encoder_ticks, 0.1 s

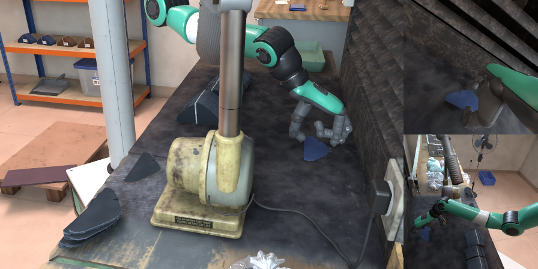R joints -12 22 68 21 -58 -36, 708 214 770, 1 0 -100, 74 67 1, 35, tips 23 20 140, 23 97 142, 9 54 92. Camera 1247 -460 1236, -74 47 -48, 53 85 0
1914,2298,2820,2287,1386,1636,35,23,20,140,23,97,142,9,54,92

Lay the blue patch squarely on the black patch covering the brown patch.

1915,2298,2815,2289,1392,1633,36,23,19,140,23,97,142,9,54,92
